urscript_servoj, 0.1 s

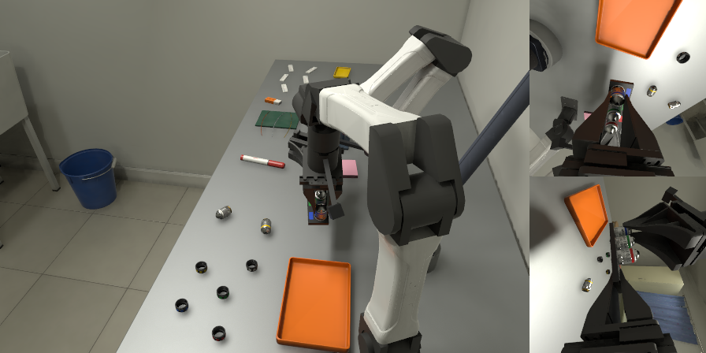R joints 20 -30 165 -22 37 66, 222 -70 133, 25 94 -23, -3 25 97, 7. L joints 62 2 97 67 84 -20, 199 37 140, 2 -25 -97, 99 14 -2, 23. Camera 153 681 687, 19 -79 -59, -98 -22 -3
servoj([0.3546, -0.5267, 2.8735, -0.3857, 0.6510, 1.1576]) # right
rq_move(230) # right
servoj([1.0749, 0.0402, 1.6952, 1.1750, 1.4672, -0.3429]) # left
rq_move(177) # left

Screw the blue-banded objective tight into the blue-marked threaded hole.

rq_move(255) # right
servoj([1.0758, 0.0402, 1.6955, 1.1750, 1.4672, -0.3539]) # left
rq_move(194) # left
